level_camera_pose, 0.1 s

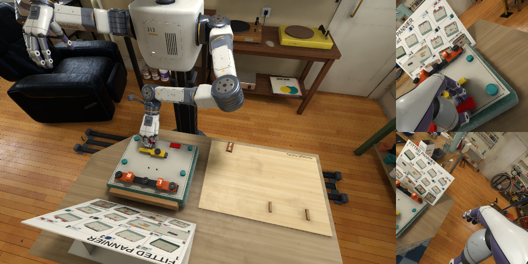R -468 321 591, 0 100 0, -21 0 -98, 96, tips 15 -12 123, 21 106 124, 4 106 125, -13 107 122, -28 104 102. L -226 689 502, -1 100 0, 21 0 98, 18, tips 14 -29 124, 24 -62 125, 6 -62 125, -10 -43 56, -22 -42 51. Base. Camera 772, 0 78 62, 100 1 0
R383580398500600500479500402096t500500500i500500500m500500500r500500500l500500500 L444672375499600500521500598018t500500500i500500500m500500500r500500500l500500500 B500500500

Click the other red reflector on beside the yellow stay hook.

L444673375499600500521500598003t501495499i499503499m500503499r500501500l501500500
